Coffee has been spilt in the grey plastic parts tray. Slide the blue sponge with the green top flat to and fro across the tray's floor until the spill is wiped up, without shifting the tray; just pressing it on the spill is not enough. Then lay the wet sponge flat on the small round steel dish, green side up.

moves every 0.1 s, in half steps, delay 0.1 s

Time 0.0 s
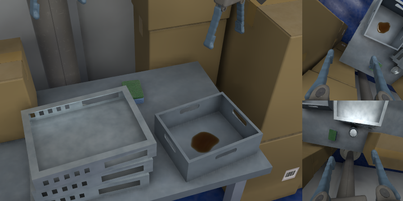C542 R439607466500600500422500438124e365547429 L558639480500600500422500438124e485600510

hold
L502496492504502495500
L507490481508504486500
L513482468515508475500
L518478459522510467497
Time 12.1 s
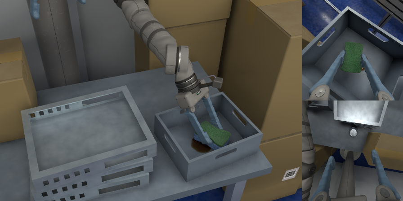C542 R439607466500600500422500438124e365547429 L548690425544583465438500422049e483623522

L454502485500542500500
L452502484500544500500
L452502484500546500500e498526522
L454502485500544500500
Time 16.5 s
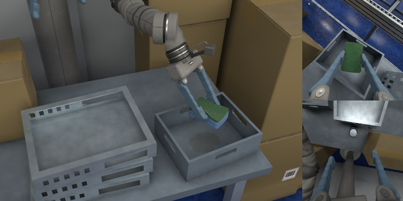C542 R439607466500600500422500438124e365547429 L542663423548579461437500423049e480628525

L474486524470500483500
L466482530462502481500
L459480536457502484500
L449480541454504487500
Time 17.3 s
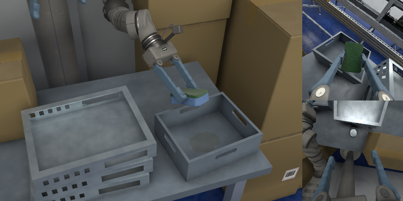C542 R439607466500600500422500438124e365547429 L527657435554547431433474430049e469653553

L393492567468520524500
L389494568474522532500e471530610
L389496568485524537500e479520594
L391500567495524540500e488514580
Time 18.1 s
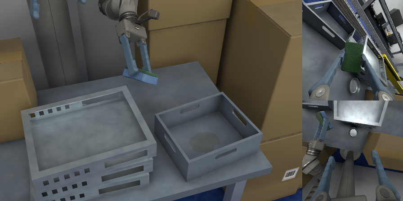C542 R439607466500600500422500438124e365547429 L492656458518548414437439452049e460662584

L420508548530528527500
L423512543533528524500
L424518539535528514500
L424524532538528507500
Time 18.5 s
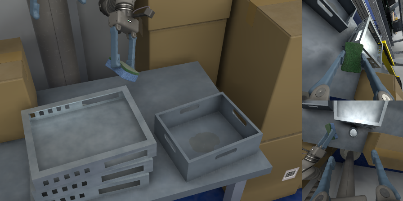C542 R439607466500600500422500438124e365547429 L478657466496563422440437452049e460662584

L424532524537528494500
L425536516534528483500
L429540507529524471500
L434542498523522465500
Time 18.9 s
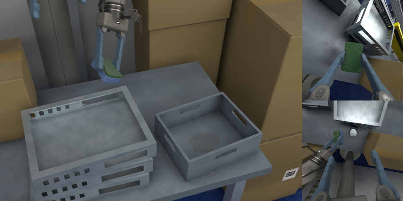C542 R440607466500600500422500438124e365547429 L465662470488577438429449451049e460662578

L439540487516520459500
L445540476512520458500
L448538462508518457500
L451536446506520458500e516486451
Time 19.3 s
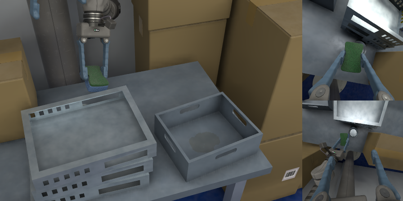C542 R439607466500600500422500438124e365547429 L455669468501584446415473456049e459661573

L456536423503522459500e526480432
L462536406502522463500e529472419
L474546416499518473500
L485554437501512484500
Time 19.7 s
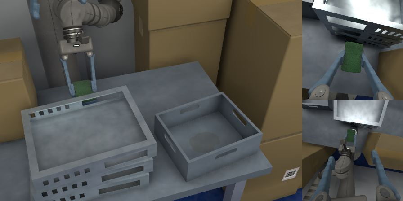C542 R439607466500600500422500438124e365547429 L448676455515584447406495466049e462658562

L493552465
L499542483
L499526496
hold
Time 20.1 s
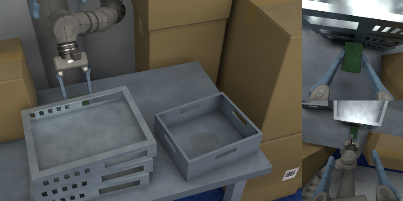C542 R439607466500600500422500438124e365547429 L446684448517583447405500469049e465655556

hold
hold
hold
L500500500500500500532
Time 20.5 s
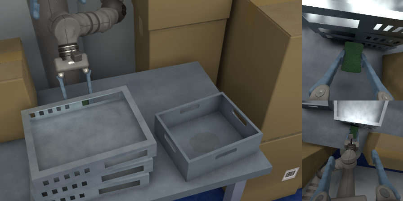C542 R440607466500600500422500438124e365547429 L446685448517583447405500470049e465655557

hold
hold
hold
hold
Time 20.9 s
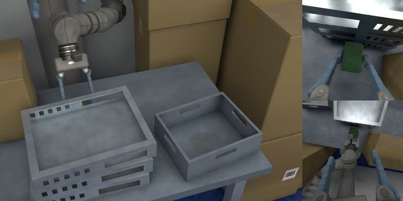C542 R439607466500600500422500438124e365547429 L446685448517583447405500470079e465655557

hold
L498492506500500500506
L495478517
L494458536498500499509
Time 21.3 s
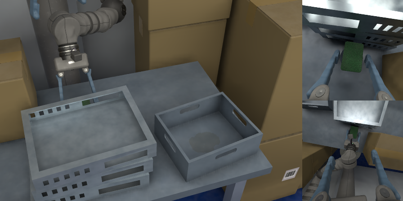C542 R439607466500600500422500438124e365547429 L446684449517583447405500470087e465655557

L496442557e484514535
L504434574498500501507e482518547
L511434586498500501500e484520558
L516442582
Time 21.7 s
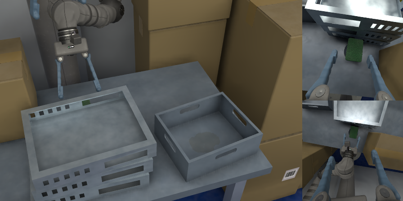C542 R439607466500600500422500438124e365547429 L446674458516582445405499470103e463658562

L514456566498498499500
L513472543498498499500
L506488523
L504496509500500500503
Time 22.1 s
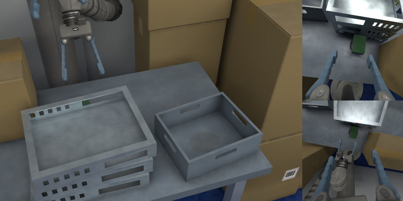C542 R439607466500600500422500438124e365547429 L448667469516581444405498470103e460660571

hold
hold
hold
hold
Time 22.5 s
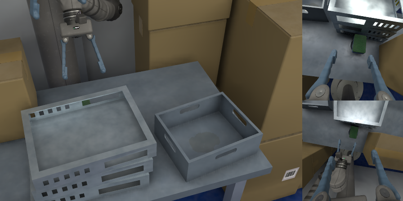C542 R439607466500600500422500438124e365547429 L448667470516581444405498470106e460660572

hold
hold
hold
hold
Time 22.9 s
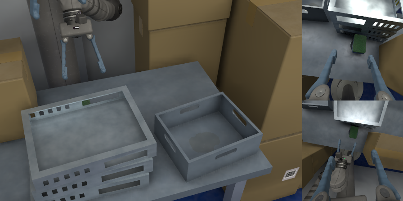C542 R439607466500600500422500438124e365547429 L448667470516581444405498470106e460660572

hold
hold
hold
hold
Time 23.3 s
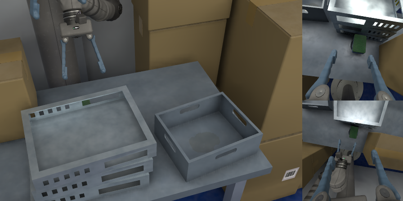C542 R439607466500600500422500438124e365547429 L448667470516581444405498470106e460660572

hold
hold
hold
hold
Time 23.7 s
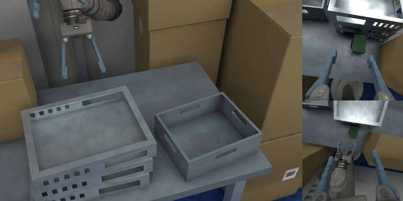C542 R439607466500600500422500438124e365547429 L448667470516581444405498470106e460660572

hold
hold
hold
hold
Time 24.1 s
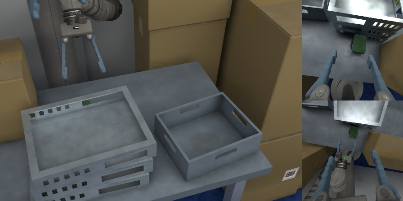C542 R439607466500600500422500438124e365547429 L448667470516581444405498470106e460660572

done
